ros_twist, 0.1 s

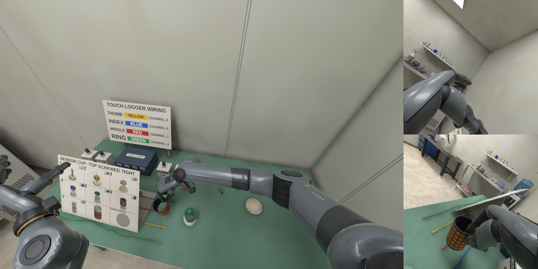R 479 112 109, -8 14 -99, -4 99 14, 0, tips 16 40 124, 24 53 125, 6 44 69, -13 41 61. L 429 388 468, 99 12 -3, 10 -92 -38, 96, tips 17 13 122, 29 -106 123, 6 -107 125, -18 -107 121. Base. Camera 135 -10 777, 75 -10 -65, -13 -99 0

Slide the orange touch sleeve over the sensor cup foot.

right_twist: {linear: {x: -0.046, y: -0.167, z: 0.128}, angular: {x: 0.07, y: -0.12, z: -0.06}}
right_gripper: {position: 0.000}
right_thumb: {thumb_x: 0.000, thumb_y: 0.000, thumb_z: 0.000}
right_index: {index_x: 0.000, index_y: 0.000, index_z: 0.000}
right_middle: {middle_x: 0.000, middle_y: 0.000, middle_z: 0.000}
right_ring: {ring_x: 0.000, ring_y: 0.000, ring_z: 0.000}
left_twist: {linear: {x: 0.000, y: 0.000, z: 0.000}, angular: {x: 0.00, y: 0.00, z: 0.00}}
left_gripper: {position: 0.096}
left_thumb: {thumb_x: 0.000, thumb_y: 0.000, thumb_z: 0.000}
left_index: {index_x: 0.000, index_y: 0.000, index_z: 0.000}
left_middle: {middle_x: 0.000, middle_y: 0.000, middle_z: 0.000}
left_ring: {ring_x: 0.000, ring_y: 0.000, ring_z: 0.000}
cmd_vel: {linear: {x: 0.000, y: 0.000}, angular: {z: 0.00}}
